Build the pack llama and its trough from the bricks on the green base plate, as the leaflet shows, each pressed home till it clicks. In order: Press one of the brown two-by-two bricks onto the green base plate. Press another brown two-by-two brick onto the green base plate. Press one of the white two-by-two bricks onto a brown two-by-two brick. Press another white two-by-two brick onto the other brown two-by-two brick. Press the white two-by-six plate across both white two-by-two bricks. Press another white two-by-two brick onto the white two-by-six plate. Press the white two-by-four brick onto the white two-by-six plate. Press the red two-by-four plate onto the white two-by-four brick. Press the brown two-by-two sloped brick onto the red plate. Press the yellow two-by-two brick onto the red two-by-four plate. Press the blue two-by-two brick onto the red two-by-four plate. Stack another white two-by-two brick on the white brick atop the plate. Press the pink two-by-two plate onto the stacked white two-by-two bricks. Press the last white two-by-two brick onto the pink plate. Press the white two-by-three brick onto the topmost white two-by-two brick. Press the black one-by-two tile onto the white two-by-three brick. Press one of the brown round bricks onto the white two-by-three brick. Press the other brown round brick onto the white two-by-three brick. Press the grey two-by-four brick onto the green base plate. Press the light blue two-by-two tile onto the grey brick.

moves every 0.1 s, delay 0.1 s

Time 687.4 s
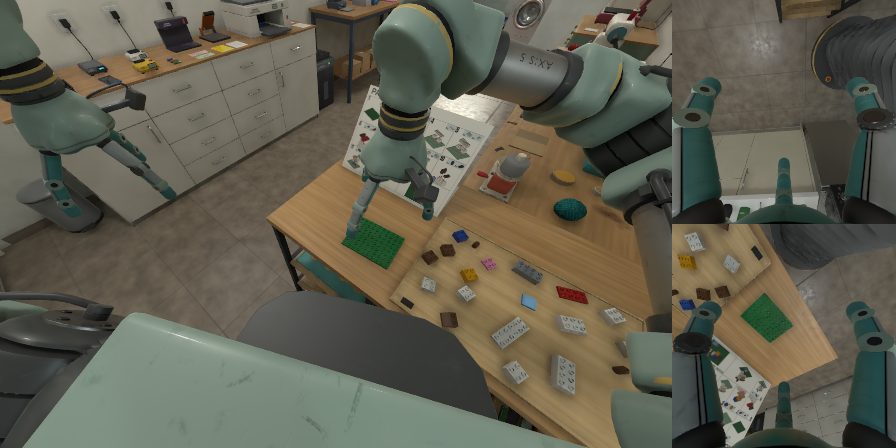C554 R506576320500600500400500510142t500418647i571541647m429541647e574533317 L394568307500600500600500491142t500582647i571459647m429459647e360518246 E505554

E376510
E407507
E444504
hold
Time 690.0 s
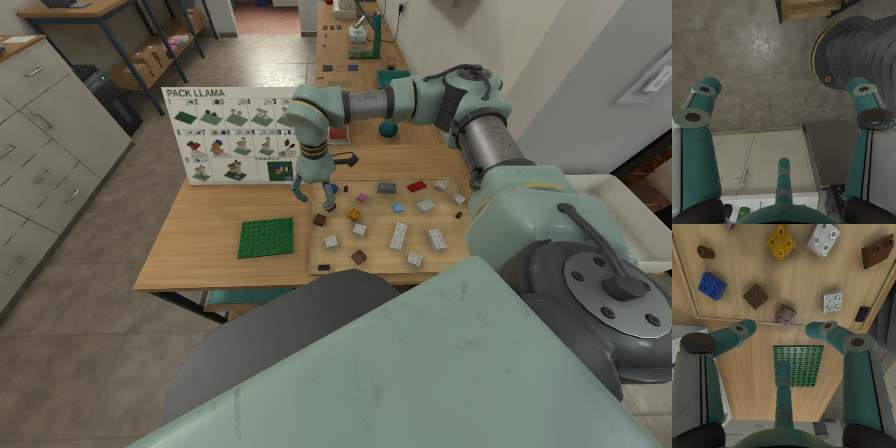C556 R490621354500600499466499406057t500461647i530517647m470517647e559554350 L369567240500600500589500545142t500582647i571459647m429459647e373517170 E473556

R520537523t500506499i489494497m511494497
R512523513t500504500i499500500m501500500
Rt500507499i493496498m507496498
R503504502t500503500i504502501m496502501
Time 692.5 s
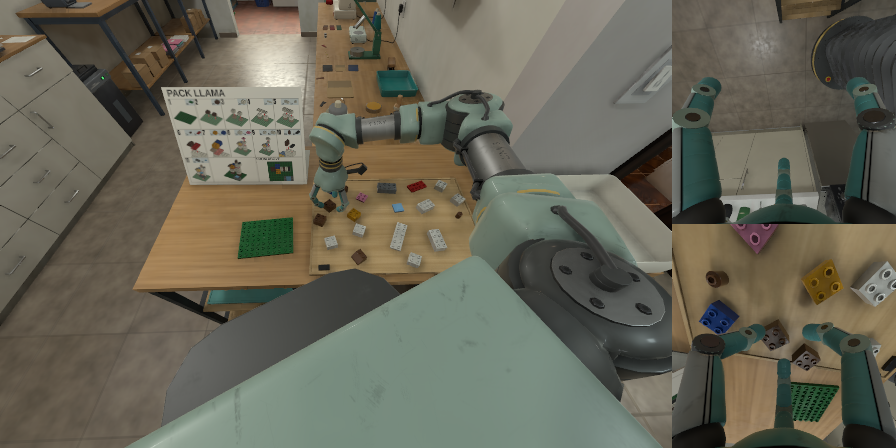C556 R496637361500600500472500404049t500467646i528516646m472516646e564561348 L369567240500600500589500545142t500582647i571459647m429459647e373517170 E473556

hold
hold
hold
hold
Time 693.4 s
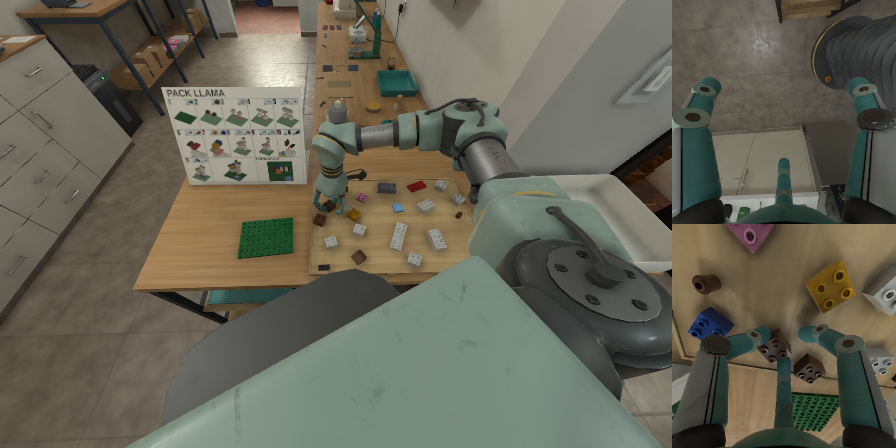C556 R496641362500600500472500404036t500473646i522512646m478513646e563565348 L369567240500600500589500545142t500582647i571459647m429459647e373517170 E473556

Rt500511497i490494497m510494497
Rt500517494i480489491m520488491
Rt500520491i477487487m524485486
R501498500t500517492i485491491m520483487
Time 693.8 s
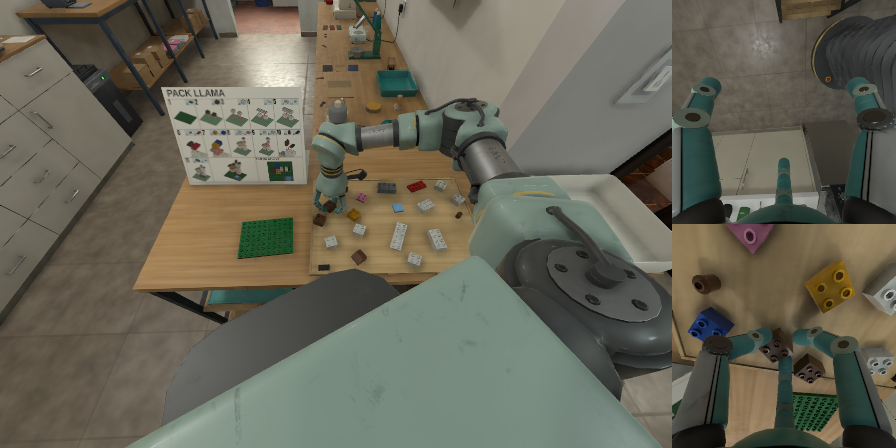C556 R496641362500600500472500404023t500477646i511506642m482515646e563565348 L369567240500600500589500545142t500582647i571459647m429459647e373517170 E473556

R501493500t500518492i491495495m518481488
R500486499t500512496i498500500m510484494
R494474495500499500500t500511496i499501501m508484494
R486465489500496500500
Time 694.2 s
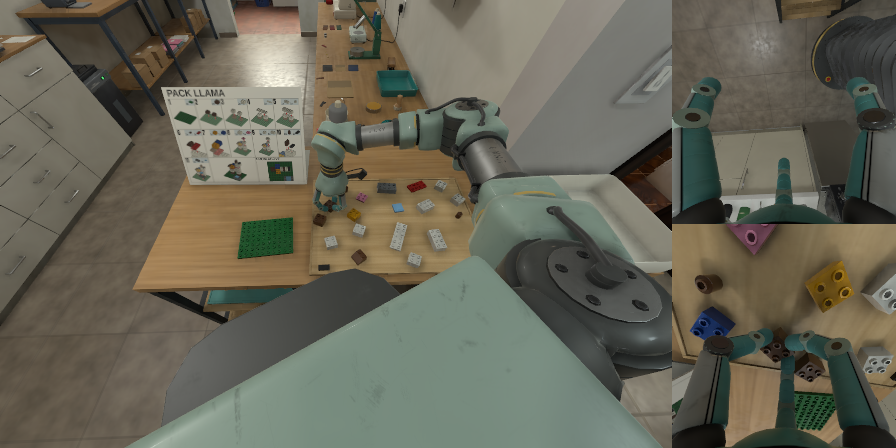C556 R496639362500600500472500404022t500477646i510505641m482515646e564563348 L369567240500600500589500545142t500582647i571459647m429459647e373517170 E473556

R473470478500485500500t500510496i499501500m508485494
R460481470500473500500i500501500m507485495
R451494462500463500500t500509496m506486495
R447501460500458500500t500509497i501501501
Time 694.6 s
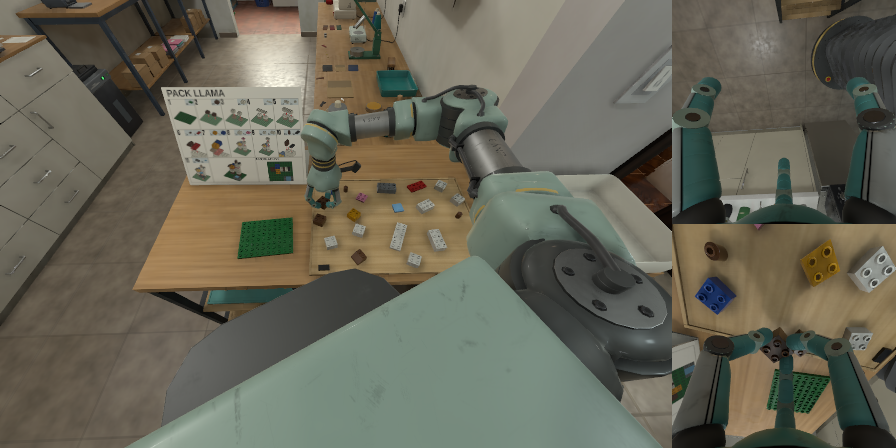C556 R488631356500600500487500401023t500476646i510506642m481514646e555559350 L369567240500600500589500545142t500582647i571459647m429459647e373517170 E473556

R446505459500455500500i500499500m507487495
R446506459500455500500
R447508459500456500500
R449509461500460500500
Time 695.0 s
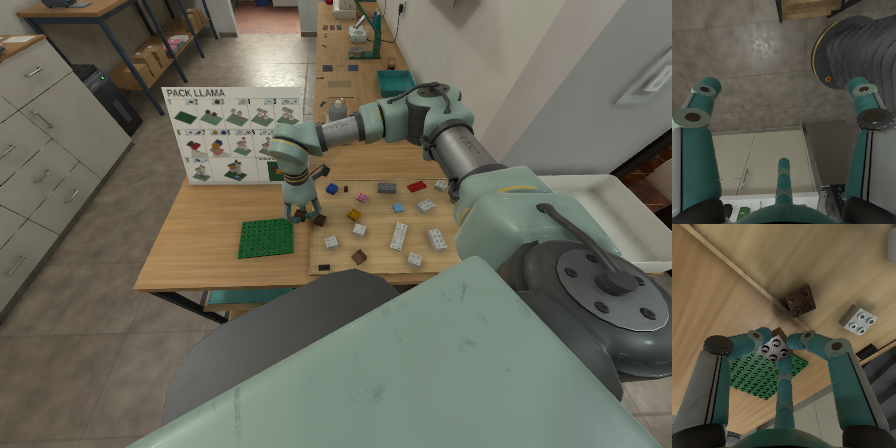C556 R471633344500600500533500405024t500476647i510506642m480513646e538559350 L369567240500600500589500545142t500582647i571459647m429459647e373517170 E473556

R457512467500470501500
R468514474m507488495
R481511484
Rm507488496
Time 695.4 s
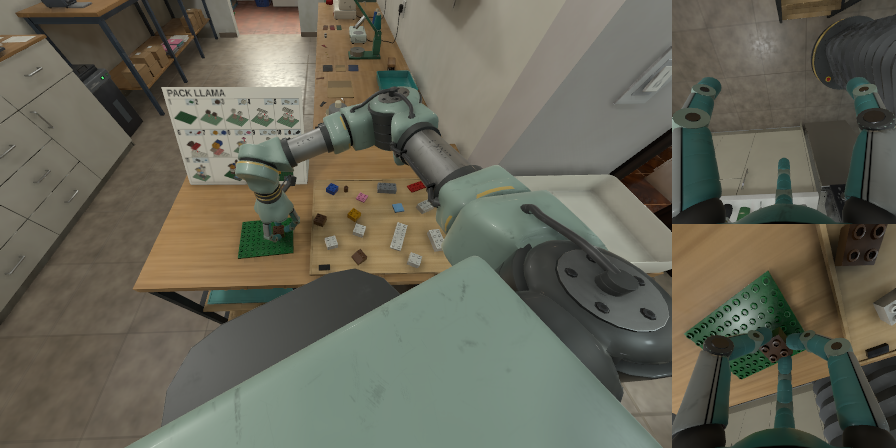C556 R460636335500600500559500419024t500476647i510506642m480513646e527560348 L369567240500600500589500545142t500582647i571459647m429459647e373517171 E473556

R497502496
hold
hold
hold
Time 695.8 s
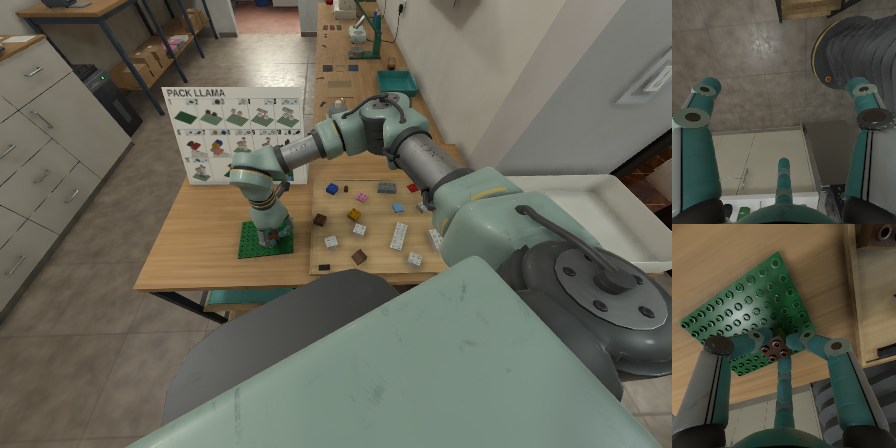C556 R457638333500600500561500421024t500476647i510506642m479513647e524562347 L369567240500600500589500545142t500582647i571459647m429459647e373517170 E473556

Ri501501500m508489495
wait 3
Ri499499500m509488495
R502499500
Rt500510496i498499499m509488494
hold
R502499500i500500499m509488495
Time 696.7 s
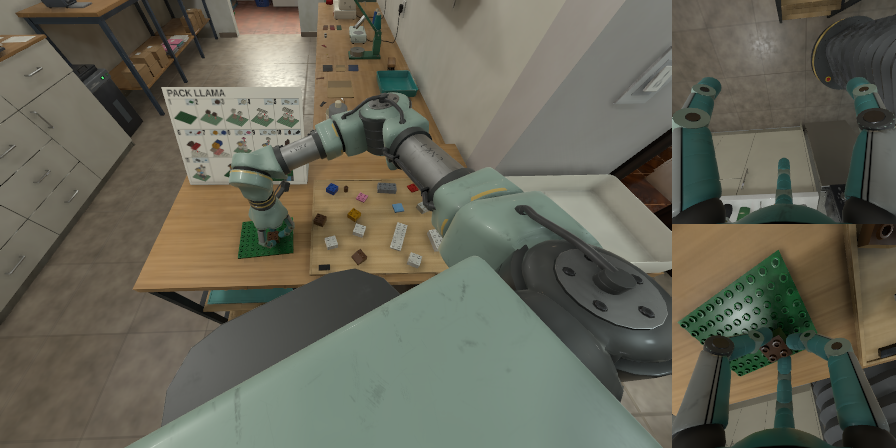C556 R457638333500600500561500420024t500476647i510506642m479513647e524562347 L369567240500600500589500545142t500582647i571459647m429459647e373517171 E473556

Ri501500500m508488495
hold
Ri499500500m509487494
R502499500
R504502502500501501500
R506504504501503502500
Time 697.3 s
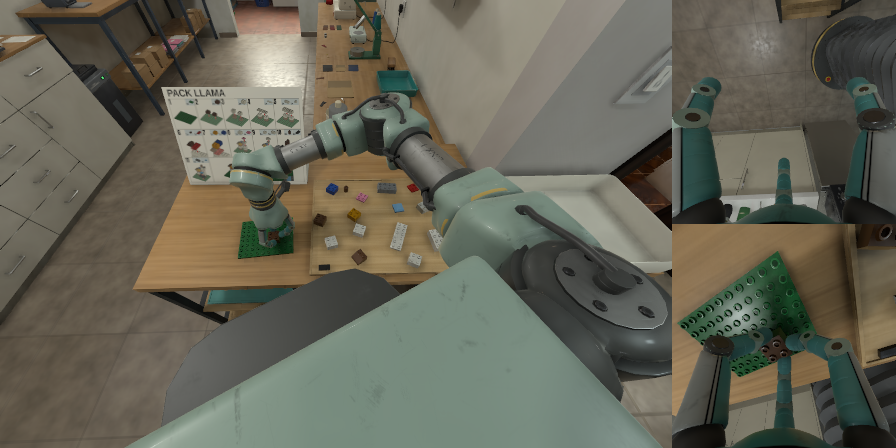C556 R457639333499600500561500420023t500476647i509506641m479513646e524562348 L369567240500600500589500545142t500582647i571459647m429459647e373517171 E473556

R506506504
hold
R502503501
R502502500
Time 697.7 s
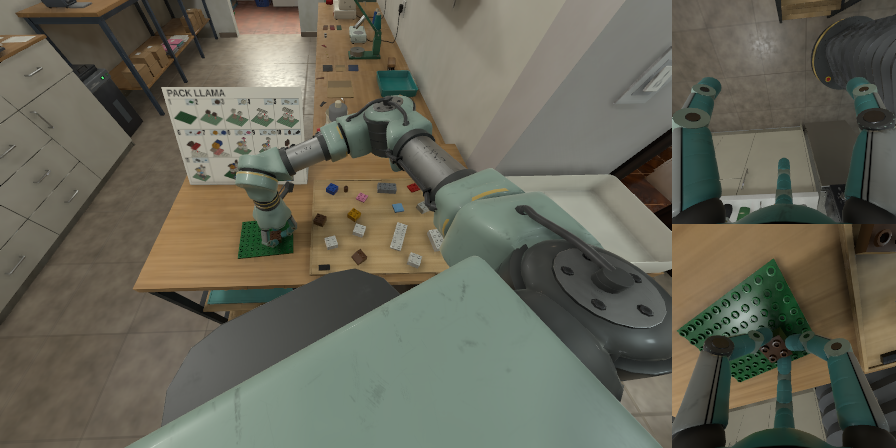C556 R458640334498600501559502419023t500476647i509506641m479513646e526563348 L369567240500600500589500545142t500582647i571459647m429459647e373517171 E473556

hold
R501501499
hold
hold
